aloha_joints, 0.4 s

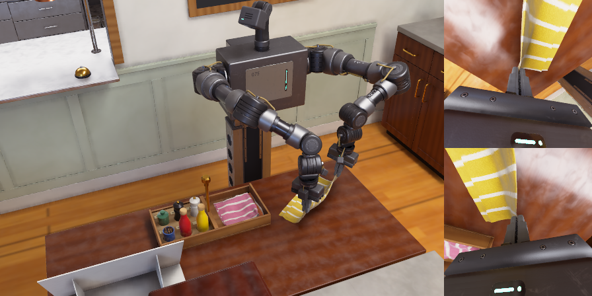R joints 100 -4 -127 68 -58 23 -139, 597 -47 77, 0 0 -100, 83 56 0, 2. L joints 98 26 -115 112 -64 6 118, 452 173 76, -11 -7 -99, -82 -55 13, 2. Torso joints 767. Base. Camera 1733 -713 1272, -78 24 -57, 32 95 -4
[1.714, 0.458, -2.005, 1.947, -1.119, 0.101, 2.054, 0.02, 1.744, -0.067, -2.214, 1.186, -1.008, 0.395, -2.424, 0.02, 0.767, 0.000, 0.000, 0.000]

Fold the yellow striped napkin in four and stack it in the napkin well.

[1.649, 0.478, -2.032, 1.790, -1.080, 0.154, 1.888, 0.03, 1.663, -0.159, -2.284, 0.979, -0.970, 0.448, -2.493, 0.03, 0.767, 0.000, 0.000, -0.001]
